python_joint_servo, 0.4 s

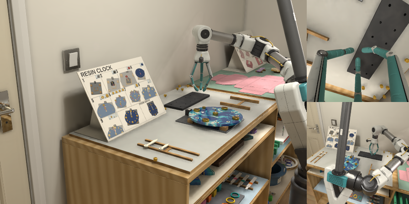R joints 129 35 -89 83 -75 103 -129, 631 -110 916, -1 0 -100, 100 -2 -1, 25, tips 0 -19 200, 16 9 200, -16 10 200. Torso joints 122. Base. Camera -315 1467 1418, 60 -74 -30, -78 -63 0
arm.servo_j([2.254, 0.607, -1.562, 1.450, -1.308, 1.806, -2.244])
arm.gripper.move(0.025)
arm.move_thumb(0.000, -0.019, 0.200)
arm.move_index(0.016, 0.009, 0.200)
arm.move_middle(-0.016, 0.010, 0.200)
torso.move(0.122)
base.move(0.000, 0.000, 0.000)

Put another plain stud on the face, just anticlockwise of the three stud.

arm.servo_j([2.228, 0.671, -1.582, 1.205, -1.407, 1.832, -2.566])
arm.move_index(0.017, 0.009, 0.200)
arm.move_middle(-0.016, 0.009, 0.200)
